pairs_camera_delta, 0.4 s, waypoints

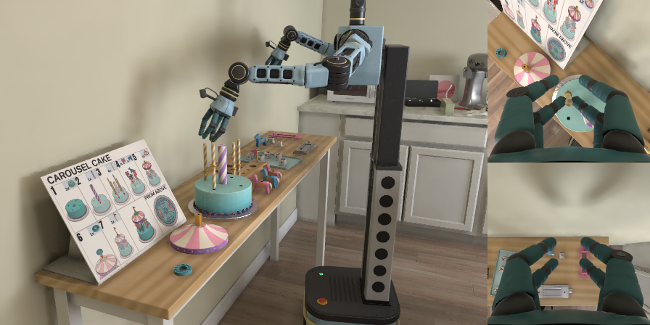R 136 -486 2404, -46 77 44, 39 -27 88, 34, tips 19 -25 131, 19 25 131, -19 25 131, -19 -25 131. L -114 -88 1466, -46 88 10, -33 -28 90, 28, tips 19 22 131, 19 -22 131, -19 -11 129, -19 12 130. Base. Camera 1483, 0 -96 -29

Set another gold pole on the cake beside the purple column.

R: position x=+0 y=+0 z=+0 rotation rx=-0.3 ry=-0.2 rz=+0.1 grip=+1 thumb thumb_x=+0 thumb_y=+0 thumb_z=-1 index index_x=+0 index_y=+1 index_z=-1 middle middle_x=+0 middle_y=+1 middle_z=-1 ring ring_x=+0 ring_y=-1 ring_z=-1 | L: position x=-1 y=+11 z=+3 rotation rx=-0.2 ry=+0.3 rz=+0.2 grip=+1 thumb thumb_x=+0 thumb_y=+0 thumb_z=+0 index index_x=+0 index_y=+0 index_z=+0 middle middle_x=+0 middle_y=+15 middle_z=-7 ring ring_x=+0 ring_y=-16 ring_z=-7 | base forward=+0 left=+0 turn_left=+0.0
